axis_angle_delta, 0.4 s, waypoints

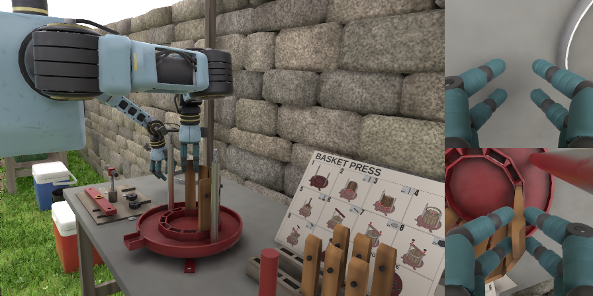R 461 99 206, 3 3 -100, 51 86 4, 8, tips 19 -12 131, 19 12 131, -19 12 131, -19 -11 131. L 553 472 64, 25 7 -97, 93 25 26, 26, tips 19 21 131, 19 -21 131, -19 -21 131, -19 21 131. Base. Camera -33 -768 493, 56 80 -22, 82 -57 3

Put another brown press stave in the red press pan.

right position: 0.0 0.1 -1.4; gripper: 0.0; thumb: 0.0 0.3 -0.1; index: 0.0 -0.5 -0.2; middle: 0.0 -0.7 -0.3; ring: 0.0 0.7 -0.3
left position: 0.0 0.0 0.0; gripper: 2.6; thumb: 0.0 -0.1 0.0; index: 0.0 0.0 0.0; middle: 0.0 0.0 0.0; ring: 0.0 0.0 0.0
base: 0.0 0.0 0.0
